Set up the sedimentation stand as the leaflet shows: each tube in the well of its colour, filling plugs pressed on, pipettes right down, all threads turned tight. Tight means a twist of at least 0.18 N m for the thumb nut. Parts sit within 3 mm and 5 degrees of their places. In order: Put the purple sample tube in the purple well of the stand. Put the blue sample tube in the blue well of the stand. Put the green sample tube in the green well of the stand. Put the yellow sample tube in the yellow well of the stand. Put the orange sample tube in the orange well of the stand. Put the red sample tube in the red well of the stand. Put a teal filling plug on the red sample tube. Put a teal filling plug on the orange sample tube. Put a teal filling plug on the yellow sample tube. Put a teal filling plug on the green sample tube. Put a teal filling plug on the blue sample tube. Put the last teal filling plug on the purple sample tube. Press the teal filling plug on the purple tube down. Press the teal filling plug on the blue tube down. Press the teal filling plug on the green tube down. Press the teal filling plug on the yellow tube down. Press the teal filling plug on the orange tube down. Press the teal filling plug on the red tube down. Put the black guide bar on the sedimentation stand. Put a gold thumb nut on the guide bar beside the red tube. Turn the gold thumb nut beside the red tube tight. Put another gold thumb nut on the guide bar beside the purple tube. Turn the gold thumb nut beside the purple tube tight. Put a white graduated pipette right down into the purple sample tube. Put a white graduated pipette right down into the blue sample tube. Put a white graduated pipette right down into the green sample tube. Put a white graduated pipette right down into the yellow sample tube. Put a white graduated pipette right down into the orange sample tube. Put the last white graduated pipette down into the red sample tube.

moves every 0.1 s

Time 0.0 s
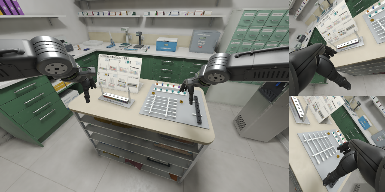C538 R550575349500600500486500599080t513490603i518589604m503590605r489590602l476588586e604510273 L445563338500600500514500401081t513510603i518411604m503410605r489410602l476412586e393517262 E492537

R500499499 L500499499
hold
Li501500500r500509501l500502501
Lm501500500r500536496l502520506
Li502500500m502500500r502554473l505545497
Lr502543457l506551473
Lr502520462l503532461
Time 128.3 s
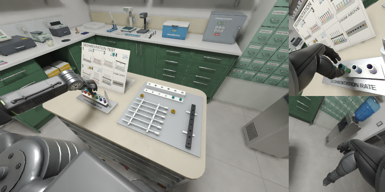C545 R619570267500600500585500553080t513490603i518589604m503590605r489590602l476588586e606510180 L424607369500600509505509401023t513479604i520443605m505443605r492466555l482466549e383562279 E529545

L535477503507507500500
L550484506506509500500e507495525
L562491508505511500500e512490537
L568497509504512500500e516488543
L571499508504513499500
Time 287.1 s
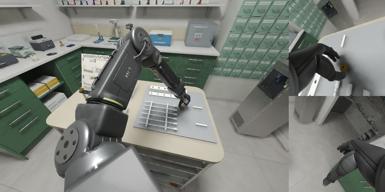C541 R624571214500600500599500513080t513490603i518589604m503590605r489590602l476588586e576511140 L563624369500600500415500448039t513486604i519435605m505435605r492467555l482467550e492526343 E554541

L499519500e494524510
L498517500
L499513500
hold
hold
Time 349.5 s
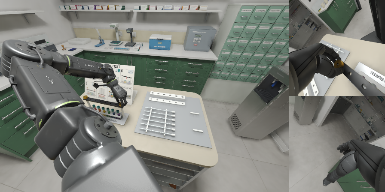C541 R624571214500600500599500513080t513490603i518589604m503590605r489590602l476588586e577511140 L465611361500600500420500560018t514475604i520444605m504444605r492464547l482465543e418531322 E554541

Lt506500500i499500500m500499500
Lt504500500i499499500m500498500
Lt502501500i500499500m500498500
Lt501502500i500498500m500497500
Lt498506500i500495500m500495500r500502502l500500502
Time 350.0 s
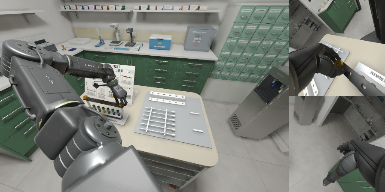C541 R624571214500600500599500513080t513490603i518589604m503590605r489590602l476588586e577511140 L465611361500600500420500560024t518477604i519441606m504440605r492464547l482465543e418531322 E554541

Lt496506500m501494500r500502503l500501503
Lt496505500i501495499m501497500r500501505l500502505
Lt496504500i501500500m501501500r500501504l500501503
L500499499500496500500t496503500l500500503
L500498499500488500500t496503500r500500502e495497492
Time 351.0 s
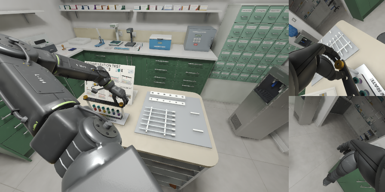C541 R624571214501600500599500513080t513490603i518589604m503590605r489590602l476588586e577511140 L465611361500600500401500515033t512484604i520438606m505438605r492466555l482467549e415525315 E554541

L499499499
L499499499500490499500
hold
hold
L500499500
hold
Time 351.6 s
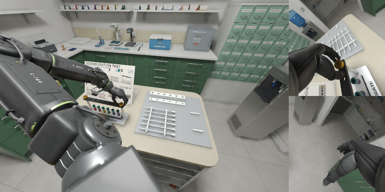C541 R624571214500600500599500513080t513490603i518589604m503590605r489590602l476588586e577511140 L465610361500600500400500502033t512484604i520438606m505438605r492466555l482468550e414523312 E554541

L501500500t501495500i500507500m500505500
L503501500t501489500i500512500m500511500
L503501500t500495500i500505500m500504500
Lt500494499i499502499m500501499r500500499l500500499
Lt501486495i498505497m500503497r500500498l500500498
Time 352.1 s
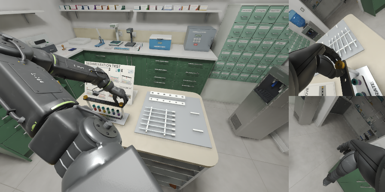C541 R624571214500600500599500513080t513490603i518589604m503590605r489590602l476588586e577511140 L466611361500600500400500502021t513478605i520444605m505444605r492466555l482468550e415523313 E554541

Lt502477491i498510496m500508496r500500497
L501500500500503500500l501500498
L501499500500510500500t502478492i498513496m499509497r500500498l501499498
L501499500500519500500r500500498
L501500500501527500500r500500498l500500498
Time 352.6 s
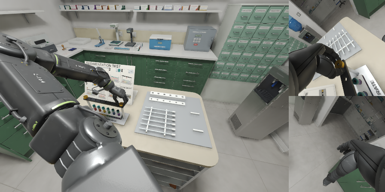C541 R624571214501600500599499513080t513490603i518589604m503590605r489590602l476588586e577511140 L466611361500600500401500514018t514476604i519444605m504446604r492466551l483467546e415524314 E554541

L501500500501533500500r500500498l500500498e504517517
L501500500500536500500
L501499499500534500500t497477491m501506498r500500498l500500498
L500499499500528500500
L499499498500519500500t496477491r500499498l500499499
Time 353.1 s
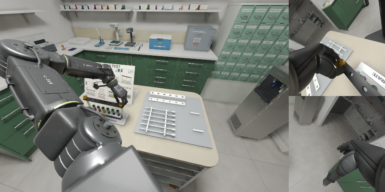C541 R624571214500600500599500513080t513490603i518589604m503590605r489590602l476588586e577511140 L466611361500600500416500554017t516476604i519443605m505449603r492467549l482467544e417530320 E554541

L499499497500511500500
hold
Lt495478492i500515496m500503499r499499499l500499499
hold
Lt494478491
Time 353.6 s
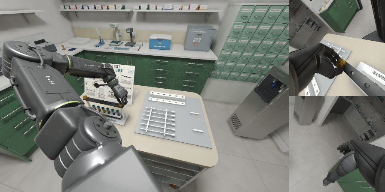C541 R624571214500600500599500513080t513490603i518589604m503590605r489590602l476588586e576511140 L466611361501600500419500559014t510473603i520443605m505450603r491465547l482465543e418531321 E554541

Lt500478492i498518495m500506498r500499499
hold
Lt505493498i499508498m500502499
Lt504505502i500498500m500497501r500501500
Lt505509502i500497500m500496501
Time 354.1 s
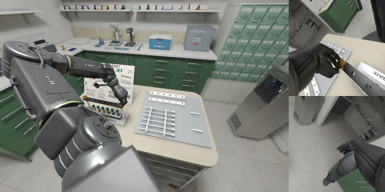C541 R624571214500600500599500513080t513490603i518589604m503590605r489590602l476588586e576511140 L466611361501600500419501559008t503468601i520443606m505451603r492465547l482465543e417531321 E554541

Lt505508502i500497500m500495501
Lt504505501i500497500m500496501
Lt502504500i500497499m500496500
Lt503508501i500495500m500492501r500500503l500502502
Lt504508501i500497500m501491501r500501503l500502505
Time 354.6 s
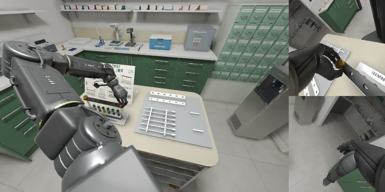C541 R624571214500600500599500513080t513490603i518589604m503590605r489590602l476588586e577511140 L466611361500600500420500560027t509479603i520437605m504442604r492466548l482466544e418531322 E554541

Li500499500m501492501r500501506l500501503
Lt502502501i500501500m501497501l500500502
L500499499500494500500i500501500m500500501l501500501
L500498499500483500500r500500502
L499498498500468500500t501500500m500501500r500500502l500500501
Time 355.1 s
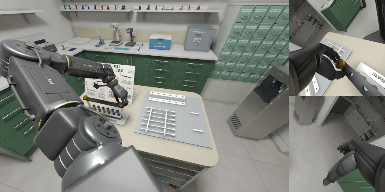C541 R624571214500600500599500513080t513490603i518589604m503590605r489590602l476588586e577511140 L466611361500600500414500551033t512483605i520438605m505438606r492467554l482467547e417530321 E554541

L499498498500453500500l500500501e489479473
L499498498500445500500l500500501
L499498498500443500500l500500501
L499498498500452500500l500500501
L499498499501469500500l500500501
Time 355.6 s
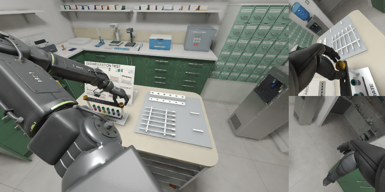C541 R624571214501600500599499513080t513490603i518589604m503590605r489590602l476588586e577511140 L466610361500600499401500485033t513483604i520438605m505438605r492467555l482467549e415521311 E554541

Ll500500501
hold
Ll501500501
hold
hold
L499501498t500495500i500506500m500506500
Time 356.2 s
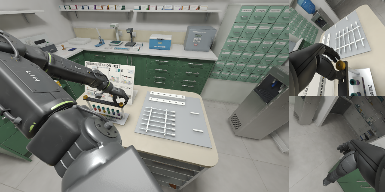C541 R624571214500600500599500513080t513490603i518589604m503590605r489590602l476588586e577511140 L466610361500600500403500477032t513483604i520438605m505438605r492467555l482467550e415519309 E554541

L499503498t500489500i500512500m500511500
Lt500496499i500502499m500502499
Lt501488497i499504498m500504498r500499499l500500499
Lt502480493i498508497m499507496r500500497l500500498
L500500499500502500500t503476492i498512497m499510496
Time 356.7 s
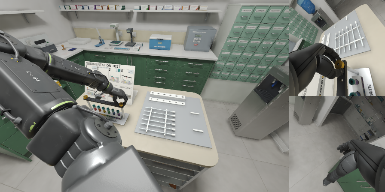C541 R624571214501600500599499513080t513490603i518589604m503590605r489590602l476588586e577511140 L466611361500600500403500477019t512476604i520444605m505445604r492466553l482467549e415519309 E554541

L501500500500509500500t503478492l501500498
L501500500500520500500t503478492i499513496m500510496r500500498l501500498
L501500500500533500500m500509497r500500498
L501500499500543500500t502477492r500500498l500500498e501523520
L500500499500549500500
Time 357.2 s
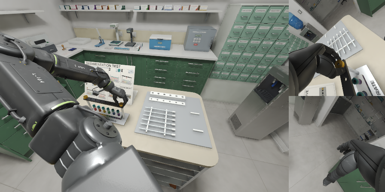C541 R624571214501600500599499513080t513490603i518589604m503590605r489590602l476588586e577511140 L466611361500600501401500513017t517476604i520445605m504448604r492467551l483467546e415523313 E554541

L500500499499550500500t498477491i498512496r500500498l500500498
L500500499499544500500
L500500499499534500500t492478492i498513496m501505498r500499498l500499498
L499500498500521500500
Lt487479491i499515495
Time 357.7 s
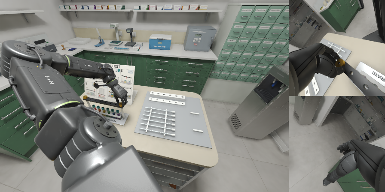C541 R624571214500600500599500513080t513490603i518589604m503590605r489590602l476588586e576511140 L466611361500600500419500558016t517475604i519443605m504450603r492466548l482466543e417531321 E554541

hold
Lt494479491m501503498r499499499l500499499
Lt503481493i498518495m500504498
Lt508486496i498518494m500504498
Lt509486496i498517495m500504499r500499500
L497498497
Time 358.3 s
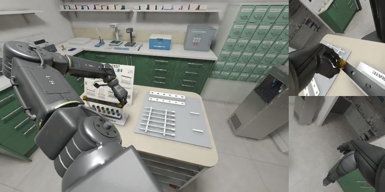C541 R624571214500600500599500513080t513490603i518589604m503590605r489590602l476588586e576511140 L466611361500600500420500560007t505468602i519445605m505453603r491465547l482465542e417531321 E554541

L497495497t510484495i498519494m500504499
L496489497
L496483497
L497481497t509487495i498516495m500502499
L497483498t506492497i498514496
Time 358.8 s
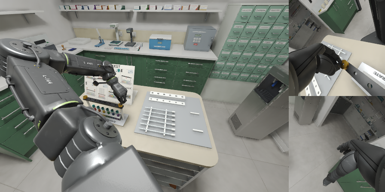C541 R624571214500600500599500513080t513490603i518589604m503590605r489590602l476588586e576511140 L466607361500600500420500560000t513460600i519455603m505454603r491464547l482465542e417530321 E554541

L497490499t501511504i501498501m500496502r500502508l501502508
hold
hold
hold
hold
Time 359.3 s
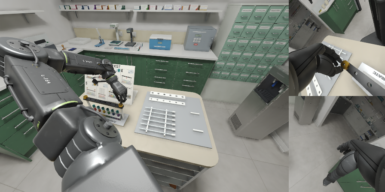C541 R624571214500600500599500513080t513490603i518589604m503590605r489590602l476588586e577511140 L466605361500600500420500560008t513471604i520450605m505450605r492466555l482467550e417529320 E554541

hold
hold
L500499499
Lt500506500i500494500m500494500
Lt500512500i500488500m500488500
hold
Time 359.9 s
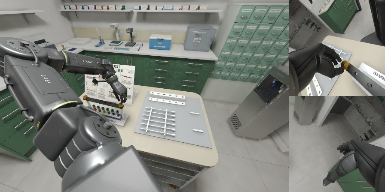C541 R624571214500600500599500513080t513490603i518589604m503590605r489590602l476588586e577511140 L466605361500600500420500560019t513476604i520444605m505445605r492466555l482467550e417529320 E554541

hold
hold
hold
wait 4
L499498499500498500500t500495500i500504500m500504500
L499497499500496500500
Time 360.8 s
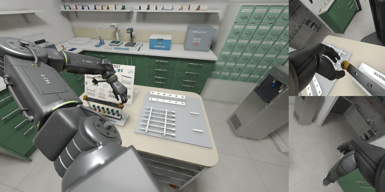C541 R624571214500600500599500513080t513490603i518589604m503590605r489590602l476588586e577511140 L466605361500600500420500559028t513481604i520440605m505440605r492466555l482467550e417529320 E554541

L499495499500492500500t500495500i500504500e496499494
L500494499500489500500t500498500i499500500m501500500
L500492499500485500500t501491498i499504499m500504499r500500499l500500499
L499491499500482500500t500499500i499500500m500500501r500500501l500500499
L499491498500481500500t501492498i500504499m500504499r500500499l500500499
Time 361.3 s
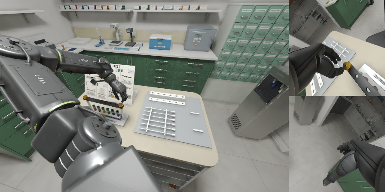C541 R624571214500600500599500513080t513490603i518589604m503590605r489590602l476588586e577511140 L466602361500600500410500544018t513474604i519443605m505443605r492466555l482467550e416526316 E554541

L499491498500482500500t499504501i501500501m500500501r500500501l500500501
L500492498500485500500t500498499i500501500m500502499r500500499l500500501
L500494499500488499500t499505501i500499501m500499501r500500501
L500496499500492499500
hold
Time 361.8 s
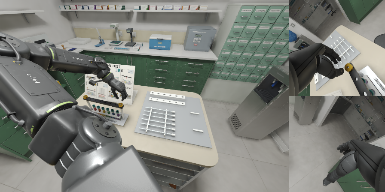C541 R624571214500600500599500513080t513490603i518589604m503590605r489590602l476588586e577511140 L466600361500600500404500527020t513477604i520444605m505444605r492466556l482467550e415523312 E554541

hold
L499499499
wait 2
B499498504
B497493515
B495486531
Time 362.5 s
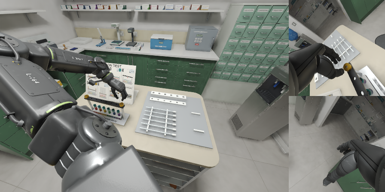C541 R624571214501600500599500513080t513490603i518589604m503590605r489590602l476588586e577511139 L466600361501600499403501526021t512477604i520444606m505444605r492466556l482467550e414522311 E554541

L500498497 B492480547
B490474558
B489470566
B489469569
B490470568
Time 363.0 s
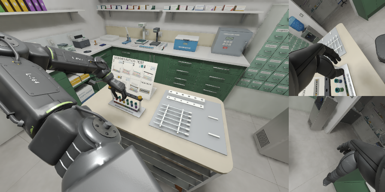C541 R624571214501600500599499513080t513490603i518589604m503590605r489590602l476588586e577511141 L466599361501600500404501526021t512477604i520444606m505444605r492466556l482467550e415522312 E554541

B491472563
B492477553
B493483539
B496490523
hold
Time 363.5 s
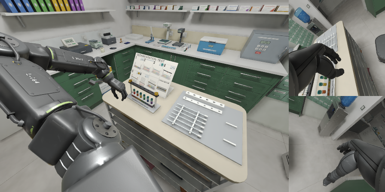C541 R624571215500600500599500513080t513490603i518589604m503590605r489590602l476588586e577511141 L466599361501600500403501526021t512477604i520444606m505444605r492466556l482467550e414523313 E554541

hold
hold
hold
hold
hold
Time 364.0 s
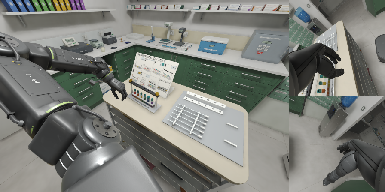C541 R624571214500600500599500513080t513490603i518589604m503590605r489590602l476588586e577511140 L466600361501600499404501526021t512477604i520444606m505444605r492466556l482467550e414522311 E554541

hold
hold
hold
E494500
E474501
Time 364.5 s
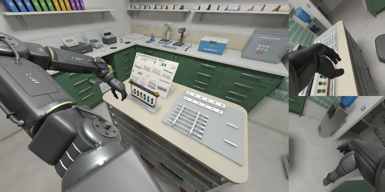C541 R624571215500600500599500514080t513490603i518589604m503590605r489590602l476588586e577511140 L465600361501600500403501526021t512477604i520444606m505444605r492466556l482467550e414522311 E553541

E446502
E424503
E421504
E441503
hold
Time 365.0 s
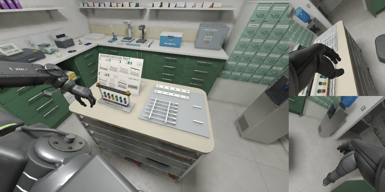C542 R622570256500600500589500545080t513490603i518589604m503590605r489590602l476588586e602511171 L424599342501600500400501493021t512477604i520444606m505444605r492466556l482467550e392522279 E534542

hold
hold
hold
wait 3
L502500500
L507504503501498497500
